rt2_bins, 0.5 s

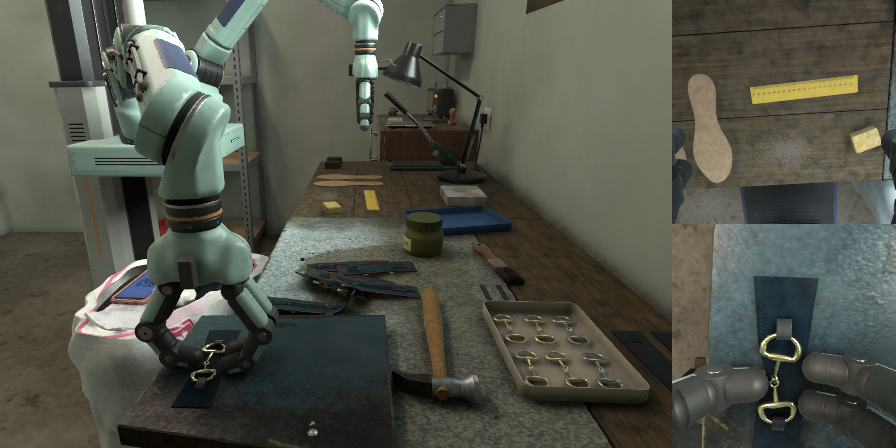R 438 -884 26, 1 -3 -100, 100 6 1, 22, tips 0 -23 157, 15 22 159, -15 22 159. L 614 -9 228, 0 0 -100, 0 -100 0, 152, tips 0 92 177, 15 -91 178, -15 -91 178. Camera 621 -1330 357, -7 95 -32, 100 7 -1

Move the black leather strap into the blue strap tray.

0 128 128 135 128 128 128 239 128 130 128 128 126 128 128 126 128 128 128 128 128 128 128 0 128 128 128 128 128 128 128 128 128
